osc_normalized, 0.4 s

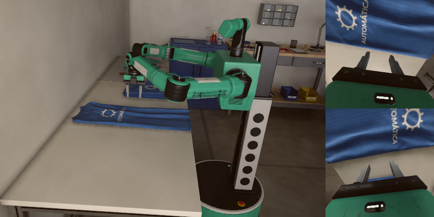R 629 -16 188, 1 0 -100, 100 1 1, 59. L 631 183 180, 0 0 -100, -100 0 0, 58. Base. Camera 446 1590 731, 1 -91 -40, -100 -4 5

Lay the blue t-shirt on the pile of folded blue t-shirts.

[-0.003, 0.038, -0.368, 0.000, 0.000, 0.000, -0.07, 0.010, 0.042, -0.358, 0.000, 0.000, 0.000, -0.06, 0.000, 0.000, 0.000]
